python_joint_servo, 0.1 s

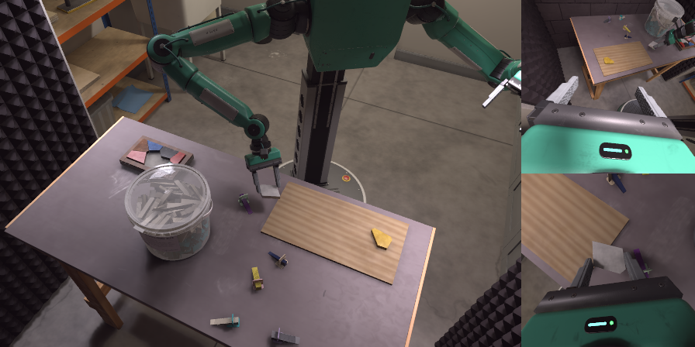R joints 68 78 -102 127 -145 46 60, 480 -349 93, 50 11 -86, 20 -98 -1, 60. L joints 33 51 -2 112 -84 89 -24, 556 316 386, 34 -71 -62, -88 -47 5, 110. Torso joints 812. Base. Camera 1322 -504 1149, -65 10 -76, 15 99 0
right.servo_j([1.179, 1.357, -1.783, 2.211, -2.527, 0.807, 1.048])
right.gripper.move(0.060)
left.servo_j([0.571, 0.894, -0.027, 1.950, -1.462, 1.556, -0.425])
left.gripper.move(0.110)
torso.move(0.812)
base.move(0.000, 0.000, 0.000)

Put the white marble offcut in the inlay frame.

right.servo_j([1.123, 1.429, -1.756, 2.256, -2.612, 0.901, 1.284])
right.gripper.move(0.056)
